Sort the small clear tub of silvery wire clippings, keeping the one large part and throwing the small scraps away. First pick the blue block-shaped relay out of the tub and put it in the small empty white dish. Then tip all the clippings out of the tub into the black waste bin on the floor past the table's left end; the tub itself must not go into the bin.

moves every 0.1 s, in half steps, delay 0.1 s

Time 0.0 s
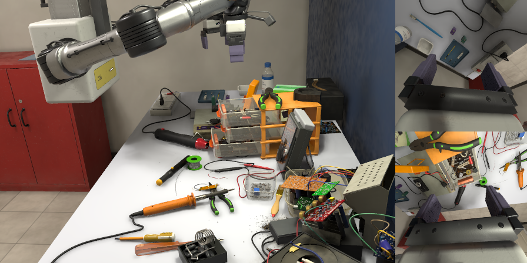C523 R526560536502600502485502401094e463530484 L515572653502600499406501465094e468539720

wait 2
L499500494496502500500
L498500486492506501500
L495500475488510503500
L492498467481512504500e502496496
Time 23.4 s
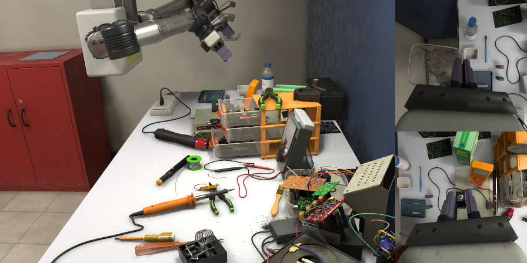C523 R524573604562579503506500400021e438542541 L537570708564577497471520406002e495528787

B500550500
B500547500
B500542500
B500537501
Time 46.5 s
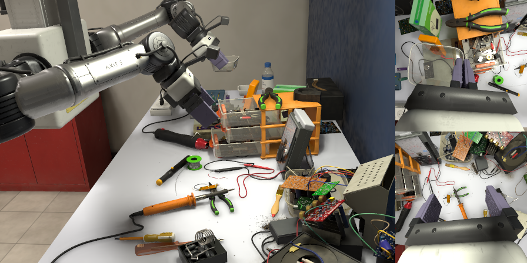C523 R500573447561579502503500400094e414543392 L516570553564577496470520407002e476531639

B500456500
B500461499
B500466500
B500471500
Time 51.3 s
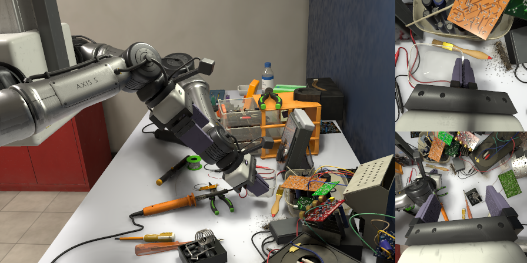C523 R497573419561579502503500400094e410543361 L532632458564577503479521404002e480568531

L500510500
hold
hold
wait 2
L500500500500500500521
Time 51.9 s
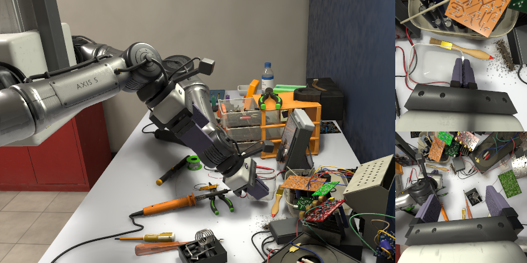C523 R497573419561579502503500400094e410543361 L532634458564577503479521405002e479570530

hold
hold
hold
hold
hold
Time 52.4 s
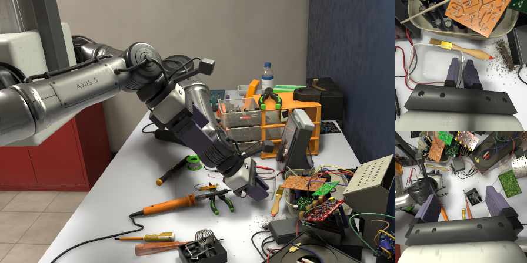C523 R497573419561579502503500400094e410543361 L532634458564577503479521405020e479570530

L498498500
L490488499
L480474498
L468458498
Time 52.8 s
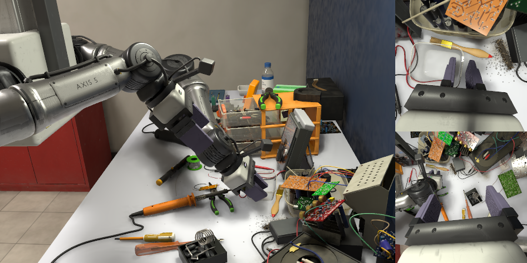C523 R497573419561579502503500400094e410543361 L530632458564577503479521405023e480569530

L458444499500500502518
L454432501496502504500
L453424503490502503540e514448536
L457418505485502504540e515444544
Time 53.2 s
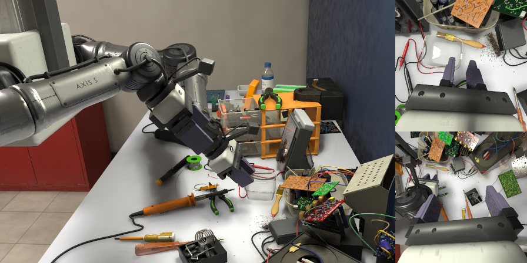C523 R497573419561579502503500400094e410543361 L522619458563578500478518404030e482562535

L459414508481504504540
L463418506481504504540
L467428506483504504540
L475448503489504505532
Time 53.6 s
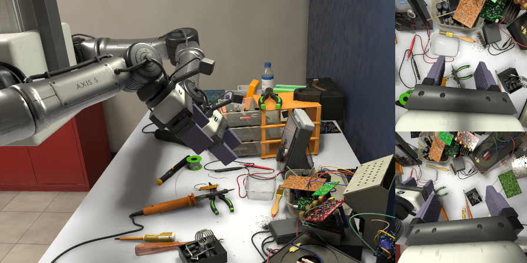C523 R497573419562579502503500400094e410543361 L513602460561578488475505403066e485551544

L484468502494502503500
L492484501
hold
hold
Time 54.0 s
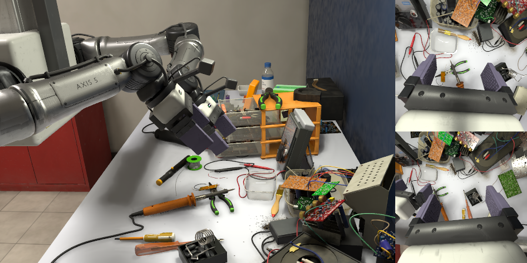C523 R497573419561579502503500400094e410543361 L510596460559579484474501404094e485547548

hold
hold
hold
hold
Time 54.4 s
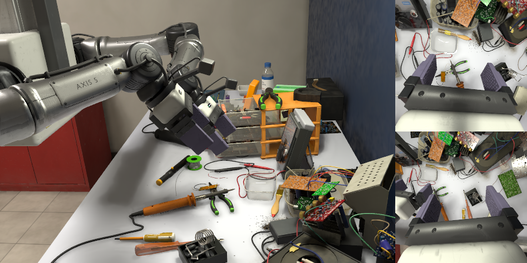C523 R497573419561579502503500400094e410543361 L510596460559579484474501404094e485547548

hold
hold
hold
hold
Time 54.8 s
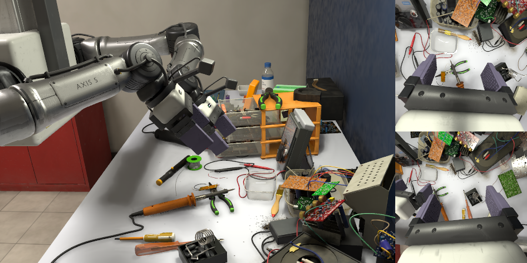C523 R497573419561579502503500400094e410543361 L510596460559579484474501404094e485547548

done
